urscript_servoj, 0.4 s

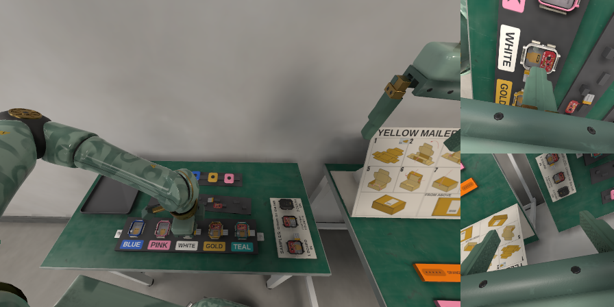R joints 129 48 -95 111 -107 124 -159, 410 -212 399, 0 0 -100, 0 100 0, 110. L joints 86 44 -116 129 85 -83 38, 315 171 47, 0 0 -100, 98 21 -1, 0. Torso joints 329. Base. Camera 147 17 584, 66 15 -74, 22 -98 0
servoj([2.2433, 0.8376, -1.6545, 1.9334, -1.8672, 2.1644, -2.7768]) # right
rq_move(0) # right
servoj([1.4936, 0.7633, -2.0259, 2.2478, 1.4755, -1.4439, 0.6645]) # left
rq_move(255) # left
set_torso([0.329])
set_base([0.000, 0.000, 0.0000])

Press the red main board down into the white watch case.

servoj([1.4944, 0.8076, -2.0316, 2.2328, 1.4744, -1.4301, 0.5890]) # left
set_base([0.000, 0.000, 0.0002])
